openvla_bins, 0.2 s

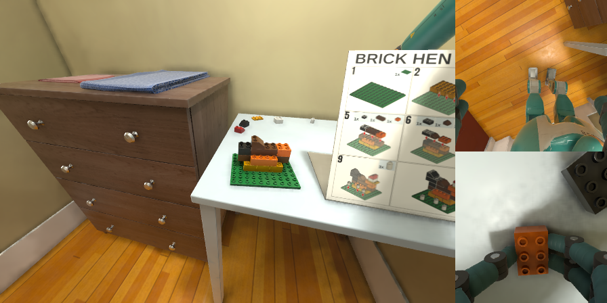R 486 -58 532, 1 85 53, 81 -31 49, 25, tips 0 -20 144, 12 22 146, -12 22 146. L -265 -104 -84, 0 85 53, 70 -38 61, 126, tips 0 75 145, 12 -74 147, -12 -74 147. Base. Head -46 32. Camera 256, 0 -85 -53

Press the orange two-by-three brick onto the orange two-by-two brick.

127 124 126 128 128 128 21 128 128 128 128 128 128 128 128 128 128 128 128 128 128 128 255 128 128 128 128 128 128 128 128 128 128 128 128 128 128
